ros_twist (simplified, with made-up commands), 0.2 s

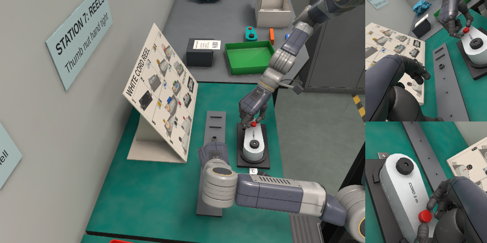R 333 -71 57, 0 1 -100, 77 64 1, 14, tips 17 26 107, 17 67 108, 7 43 74, -10 41 65, -22 40 58. L 452 165 122, 4 -34 -94, -9 94 -34, 65, tips 15 -7 125, 24 -87 126, 7 -86 125, -10 -40 66, -21 -39 60. Base. Camera 459 691 794, 12 -72 -69, -99 -11 -6

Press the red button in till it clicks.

right_twist: {linear: {x: -0.001, y: -0.002, z: 0.029}, angular: {x: -0.01, y: -0.02, z: 0.00}}
right_gripper: {position: 0.014}
right_thumb: {thumb_x: 0.000, thumb_y: 0.000, thumb_z: 0.000}
right_index: {index_x: 0.000, index_y: 0.000, index_z: 0.000}
right_middle: {middle_x: 0.000, middle_y: 0.000, middle_z: 0.000}
right_ring: {ring_x: 0.000, ring_y: -0.005, ring_z: 0.004}
right_little: {little_x: 0.004, little_y: -0.005, little_z: 0.004}
left_twist: {linear: {x: 0.000, y: 0.000, z: 0.000}, angular: {x: 0.00, y: 0.00, z: 0.00}}
left_gripper: {position: 0.065}
left_thumb: {thumb_x: 0.000, thumb_y: 0.000, thumb_z: 0.000}
left_index: {index_x: 0.000, index_y: 0.000, index_z: 0.000}
left_middle: {middle_x: 0.000, middle_y: 0.000, middle_z: 0.000}
left_ring: {ring_x: 0.000, ring_y: 0.000, ring_z: 0.000}
left_little: {little_x: 0.000, little_y: 0.000, little_z: 0.000}
cmd_vel: {linear: {x: 0.000, y: 0.000}, angular: {z: 0.00}}
